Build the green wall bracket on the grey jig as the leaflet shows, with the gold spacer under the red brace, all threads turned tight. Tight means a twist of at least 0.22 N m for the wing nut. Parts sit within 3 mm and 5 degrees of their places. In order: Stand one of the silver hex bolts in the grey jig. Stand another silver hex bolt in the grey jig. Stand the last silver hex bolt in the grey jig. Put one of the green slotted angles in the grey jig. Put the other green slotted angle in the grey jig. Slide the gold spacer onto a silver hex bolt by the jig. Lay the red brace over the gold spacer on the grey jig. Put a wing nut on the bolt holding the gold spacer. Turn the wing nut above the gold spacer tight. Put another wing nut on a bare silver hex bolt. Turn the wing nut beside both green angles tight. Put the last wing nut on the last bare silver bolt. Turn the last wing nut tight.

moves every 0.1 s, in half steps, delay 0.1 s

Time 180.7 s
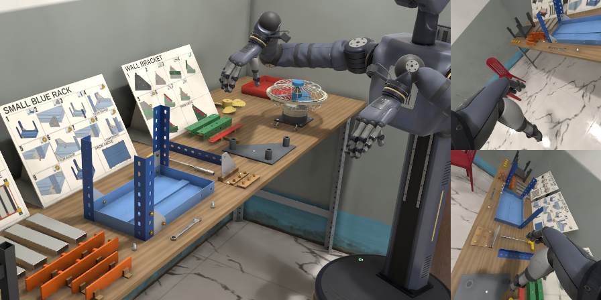C524 R520645708500600500424500435096t515488623i521606624m504606625r487607622l472604602e543639792 L602647601500600500576500564096t515512623i521394624m504394625r487393622l472396602e690634593

L499498502 B500500561
B500500554
B500500546
L499500502 B500500538
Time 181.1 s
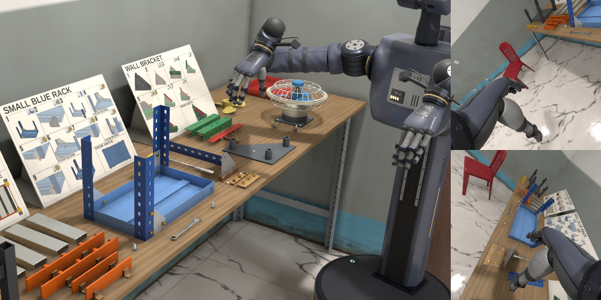C524 R526645684500600500435500424096t515488623i521606624m504606625r487607622l472604602e535639771 L624646592500600500565500576096t515512623i521394624m504394625r487393622l472396602e712634598

R500500503 L499500502 B500500529
R499500504 B500500521
B500500511
R497500503 L496500502 B503500503
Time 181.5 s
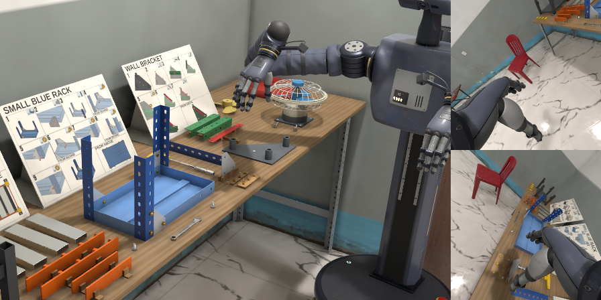C524 R529645675500600500441500419096t515488623i521606624m504606625r487607622l472604602e532639762 L633646589500600500559500580096t515512623i521394624m504394625r487393622l472396602e720634602

B511500499
B523500499
B535500499
B546500499
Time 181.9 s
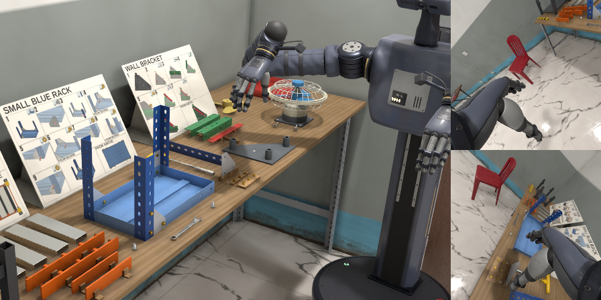C524 R524645669500600500441500420096t515488623i521606624m504606625r487607622l472604602e527639756 L628646583500600500560501580096t515512623i521394624m504394625r487393622l472396602e714634594

B554500500
B560500500
B564500499
B566500499
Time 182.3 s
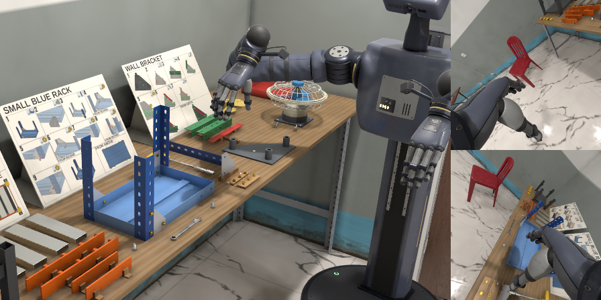C524 R509645649500600500440500420096t515488623i521606624m504606625r487607622l472604602e513639736 L613646562500600500560500580096t515512623i521394624m504394625r487393622l472396602e700634574

B566500500
B563500500
L502498501 B557500499
B549500499
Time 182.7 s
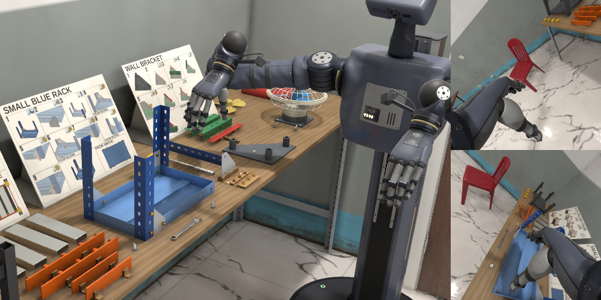C524 R493645627500600500440500420096t515488623i521606624m504606625r487607622l472604602e497639715 L596647540500600500560500580096t515512623i521394624m504394625r487393622l472396602e683634553

B540500500
B529500500
B517500500
B506500499
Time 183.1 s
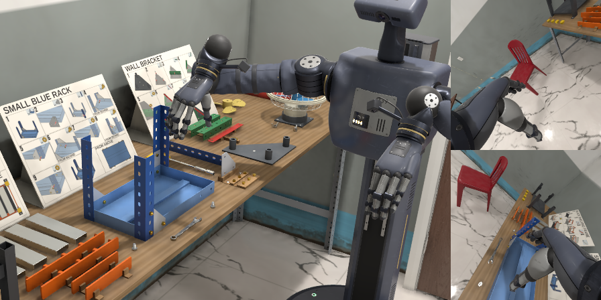C524 R484646616500600500440501420096t515488623i521606624m504606625r487607622l472604602e489639704 L588647529500600500560500580096t515512623i521394624m504394625r487393622l472396602e675634542

B500500494
B499500485
B499500475
L496502499 B500500466
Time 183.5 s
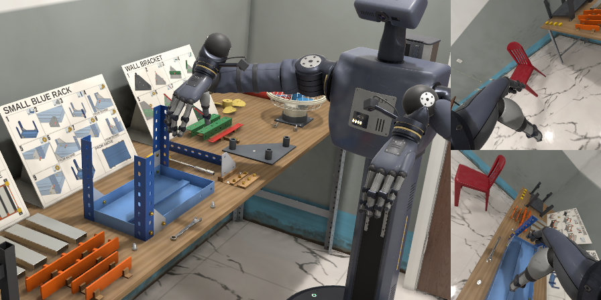C524 R484645621500600500438500421096t515488623i521606624m504606625r487607622l472604602e489639707 L585646531500600500562500578096t515512623i521394624m504394625r487393622l472396602e673634541

R496502502 B500500459
B500500451
L499498502 B500500444
B500500438
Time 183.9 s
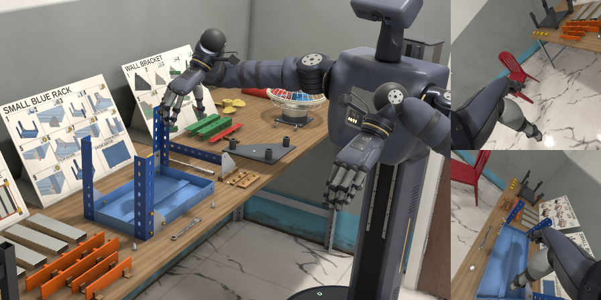C524 R478645643500600500427500432096t515488623i521606624m504606625r487607622l472604602e497639728 L564646539500600500573500568096t515512623i521394624m504394625r487393622l472396602e651634535

B500500432
R500500503 L499500502 B500500427
B500500423
B500500420
